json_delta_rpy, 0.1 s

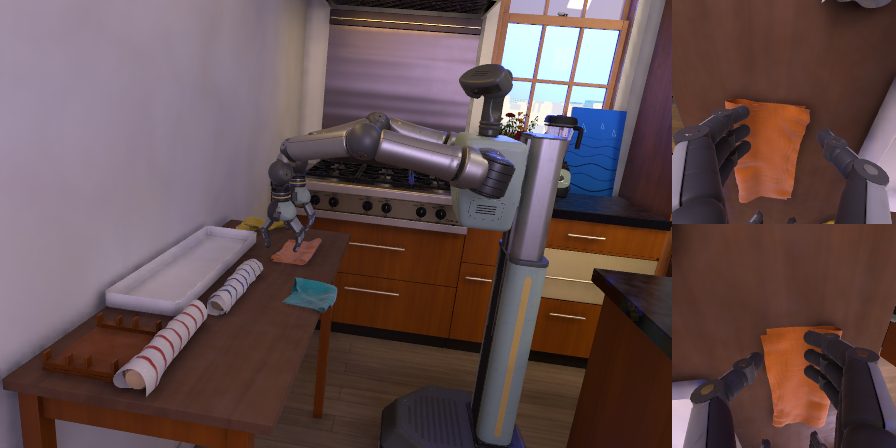R 657 -84 61, -8 5 -100, -100 0 8, 46, tips 0 -33 145, 23 31 147, 0 31 147, -23 31 147. L 660 127 57, -7 -5 -100, 100 -1 -7, 77, tips 0 48 145, 23 -47 147, 0 -47 147, -23 -47 147. Base. Camera 324 1575 545, 11 -96 -27, -99 -14 8

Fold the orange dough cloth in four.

{"right": {"position": {"x": 1.9, "y": -1.8, "z": 4.4}, "rotation": {"roll": 0.0, "pitch": -0.8, "yaw": 0.0}}, "left": {"position": {"x": 0.6, "y": 0.9, "z": 4.4}, "rotation": {"roll": -0.3, "pitch": -0.8, "yaw": -1.0}, "grip": 0.78, "thumb": {"thumb_x": 0.0, "thumb_y": 2.6, "thumb_z": 0.1}, "index": {"index_x": 0.0, "index_y": -2.7, "index_z": 0.1}, "middle": {"middle_x": 0.0, "middle_y": -2.5, "middle_z": 0.1}, "ring": {"ring_x": 0.0, "ring_y": -2.7, "ring_z": 0.1}}}
